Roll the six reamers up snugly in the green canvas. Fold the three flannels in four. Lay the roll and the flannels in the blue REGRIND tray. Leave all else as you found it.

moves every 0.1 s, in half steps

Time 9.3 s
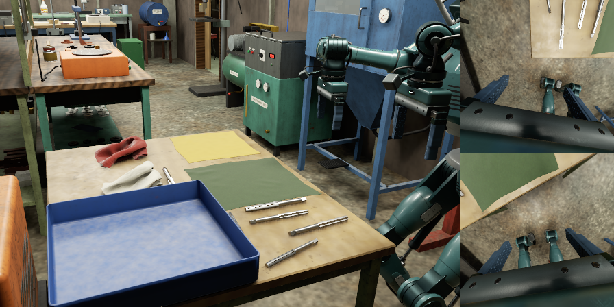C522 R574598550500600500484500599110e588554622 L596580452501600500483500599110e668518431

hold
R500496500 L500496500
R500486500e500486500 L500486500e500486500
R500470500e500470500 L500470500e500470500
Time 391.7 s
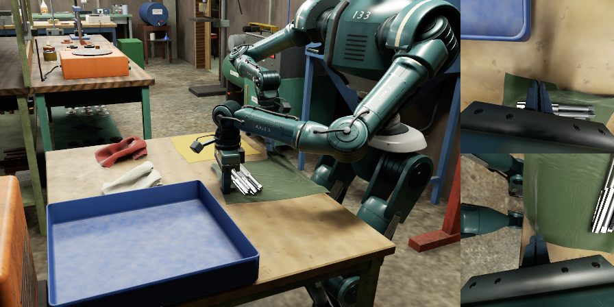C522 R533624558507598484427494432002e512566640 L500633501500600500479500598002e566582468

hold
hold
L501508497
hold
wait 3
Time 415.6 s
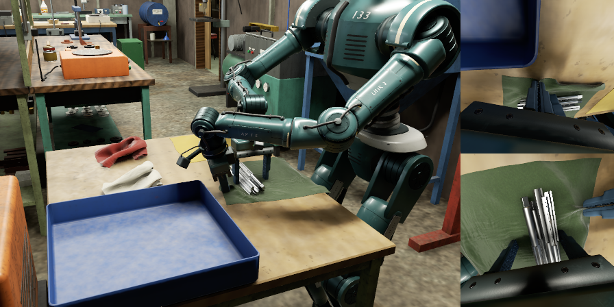C522 R516632520500600499407500464081e509576594 L499631500522594527478478595002e560577471

R508500503
R506500504
R505500502
R504500500
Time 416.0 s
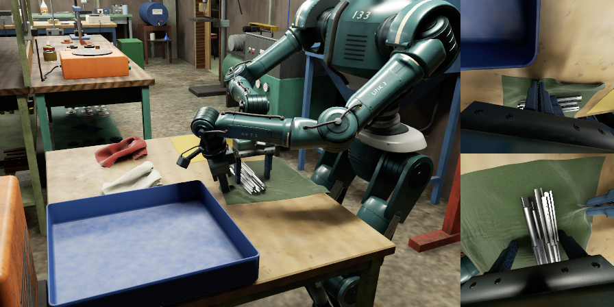C522 R517632520500600499407500464081e509576594 L499631500522594527478478595002e560577471

R504500500
R503500501
hold
hold
hold
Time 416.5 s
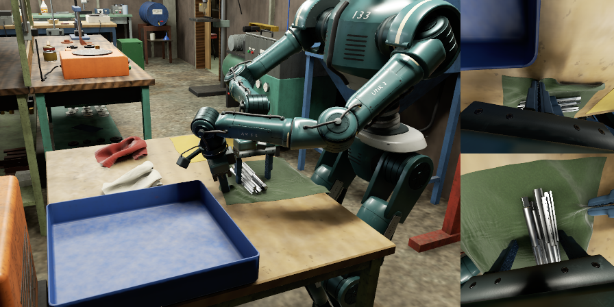C522 R517632520500600500407500464080e509577594 L499631500522594527478478595002e560577471

hold
hold
hold
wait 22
R501500497
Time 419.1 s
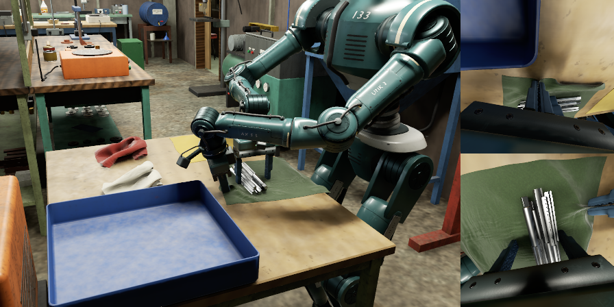C522 R517632520500600500407500464080e509577594 L499631500522594527478478595002e560577471

R501500497503498501500
R500500496
R502500495500498500500
R503500496500498500500
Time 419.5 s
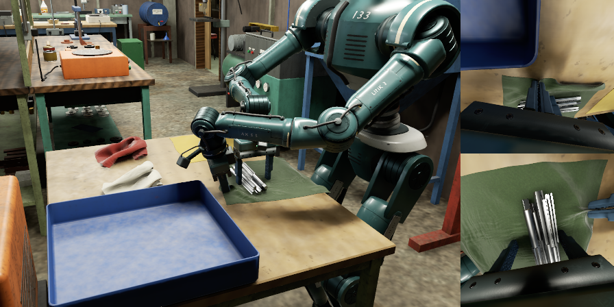C522 R518632519500600501407500463080e509576593 L499631500522594527478478595002e560577471

R504498498500498500500
R504500500
R505500502
R506500504
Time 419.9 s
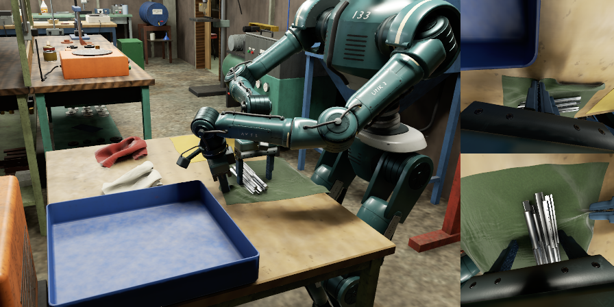C522 R518632519500600500407500462081e509576593 L499631500522594527478478595002e560577471

R506500504
R508500503
R508500503
R506500504
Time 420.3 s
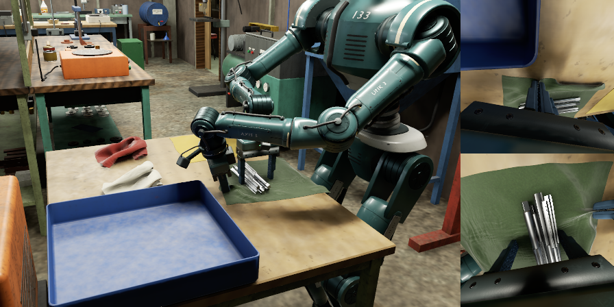C522 R520632520500600500408500462081e509577593 L499631500522594527478478595002e560577471

R506500504
R508500503
R508500503
R506500504
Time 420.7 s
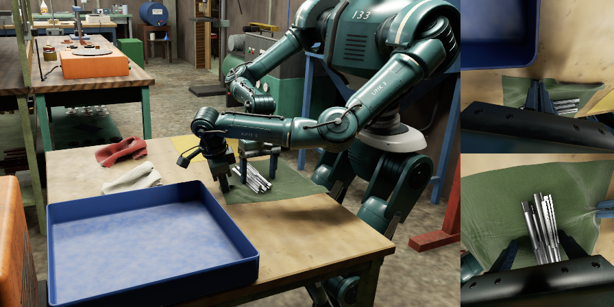C522 R521632520500600500408500462081e510577594 L499631500522594527478478595002e560577471

R505500502
R504500503
R503500501
hold
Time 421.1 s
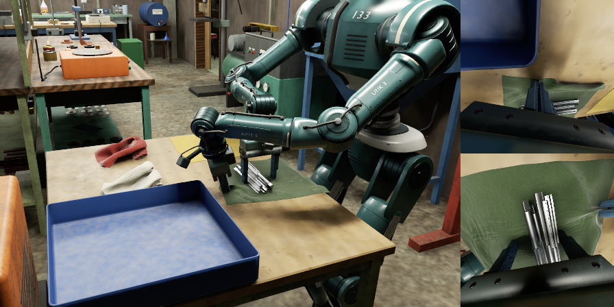C522 R522632521500600501408500462081e510577594 L499631500522594527478478595002e560577471

hold
hold
hold
hold
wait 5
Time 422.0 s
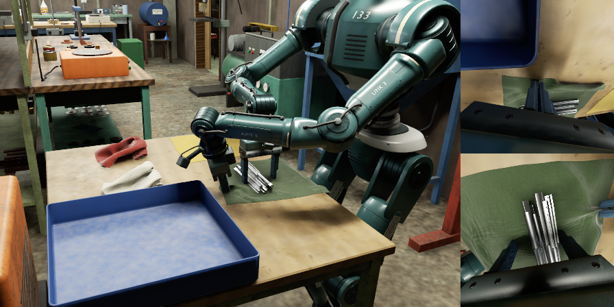C522 R522632520500600501408500462080e510577594 L499631500522594527478478595002e560577471

hold
hold
hold
hold
hold
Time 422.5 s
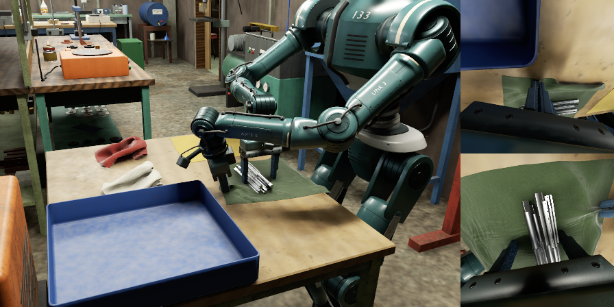C522 R522632520500600501408500462080e510577594 L499631500522594527478478595002e560577471

hold
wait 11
R500498500
R500494500e493492499
R497488499
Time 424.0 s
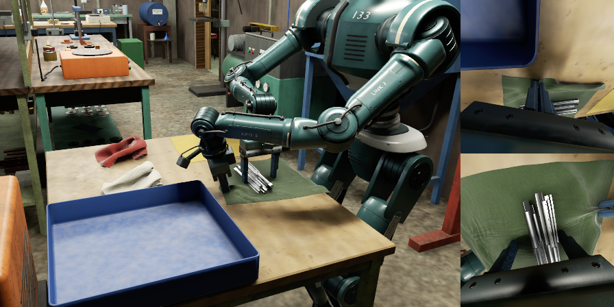C522 R522631520500600501408500462080e509577594 L499631500522594527478478595002e560578471

R497480499
R497472499
R498470501
R497470504
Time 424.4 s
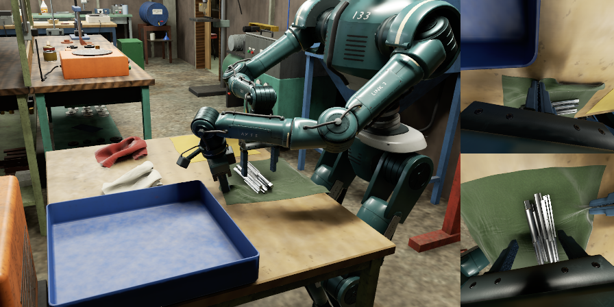C522 R521626521500600500407500462080e508575593 L499631500522594527478478595002e560578471

R488472513497498499500
R479474522495498498500
R469478531494500496500
R462482537491500496500
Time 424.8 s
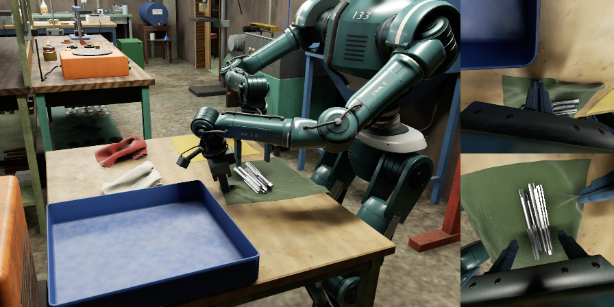C522 R516620526502600496408500461080e505572600 L499631500522594527478478595002e560578471

R460484540490500494500
R459484543491498496500
R458484541491498496500
R455486536489500496500
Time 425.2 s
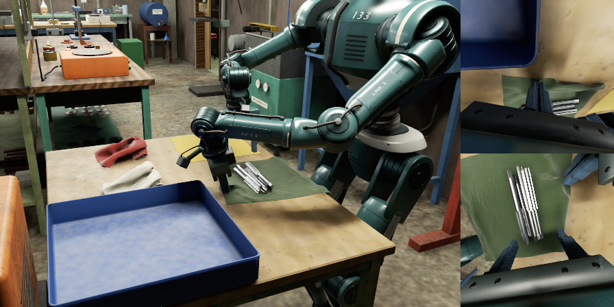C522 R507617534505599489408500461080e504569613 L499631500522594527478478595002e560578471

R449492528492500497500
R444496517494500496500
R438498511494500496500
R439500508495500498500
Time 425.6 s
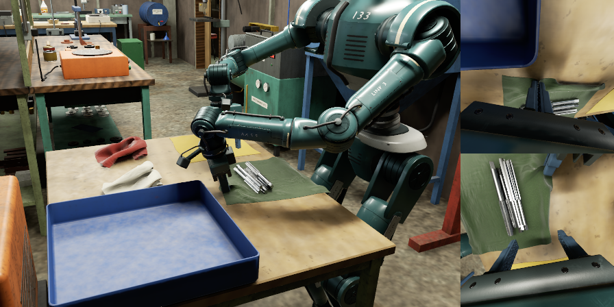C522 R495616538507598484408500460080e504567620 L499631500522594527478478595002e560578471

R443500506495500498500
R449500505495500498500
R464500505
R481500503
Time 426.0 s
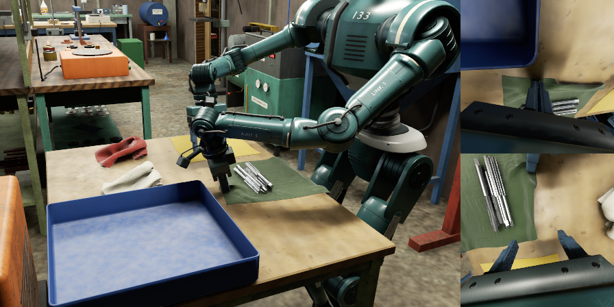C522 R485616539509598481408500460080e504565620 L499631500522594527478478595002e560578471

R494500501
hold
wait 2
L500496500497498504500
L503492501491496509500
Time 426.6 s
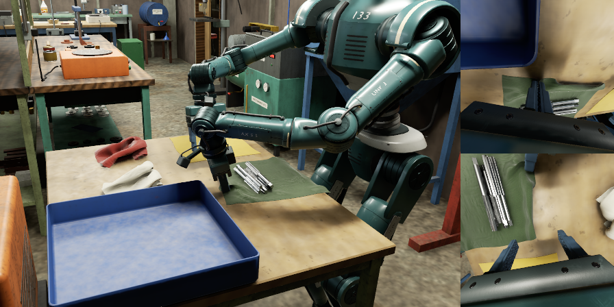C522 R485616539508598481408500460080e504565620 L499631500522594527478478595002e561578471

L503488501487494513500
L504486503484494517500
L503484501483494520500
L504484503483494520500
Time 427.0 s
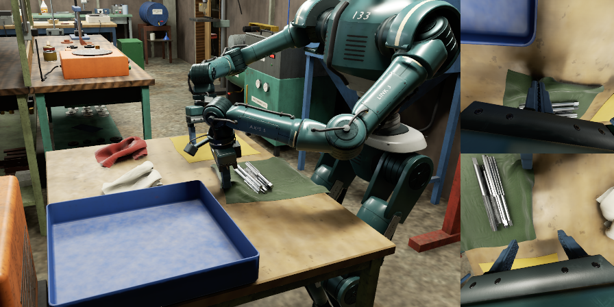C522 R485616539508598481408500460080e504565620 L500628501509598516476486596002e565581467

L505484502483494520500
L506482504485494519500
L511482504487494518500
L512480505487494518500
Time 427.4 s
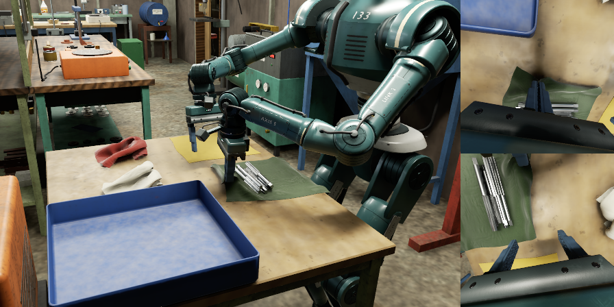C522 R485616539508598481408500460080e504565620 L502624501494600505473494596002e569583464

L514480506487496518500e513502487
L517480507487496518500e513500487
L516482505488494517500
L517482507490494516500
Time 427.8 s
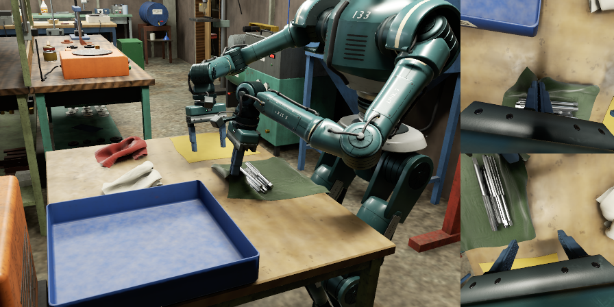C522 R485616539508598481408500460080e504565620 L505620503481598494470500595002e573584462

L518484509490496516500
L520486508492496515500
L522490509494496514500
L523490511494496514500
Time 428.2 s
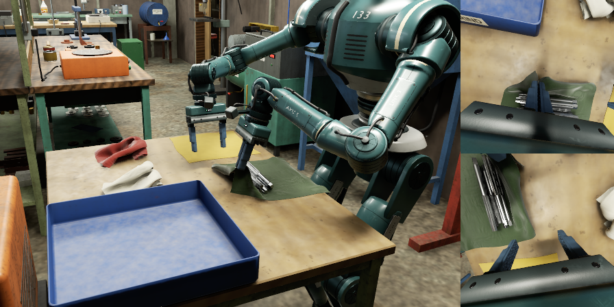C522 R485616539508598481408500460080e504565620 L509617505471595488467502594002e576585461

L524492512494498514500
L524494512494498514500
L523496511496498513500
L523500511496498513500
